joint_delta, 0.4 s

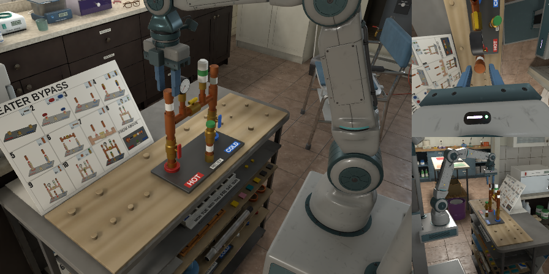R joints -11 14 -3 89 0 77 -75, 533 73 293, 0 -1 -100, -99 11 0, 39. Torso joints 429. Base. Camera 55 705 696, 41 -71 -58, -86 -51 2

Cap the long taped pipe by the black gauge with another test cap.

R484402512571494527529500 B500500500
